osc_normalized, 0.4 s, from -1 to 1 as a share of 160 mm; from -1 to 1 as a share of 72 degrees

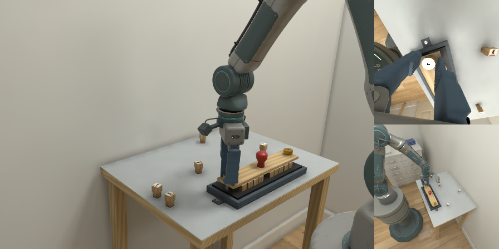R 439 -52 63, 0 0 -100, 74 -67 -1, 35. Camera -35 643 494, 63 -70 -34, -74 -67 2

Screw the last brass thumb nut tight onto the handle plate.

[0.019, 0.080, 0.002, -0.003, -0.004, 0.662, 0.22]
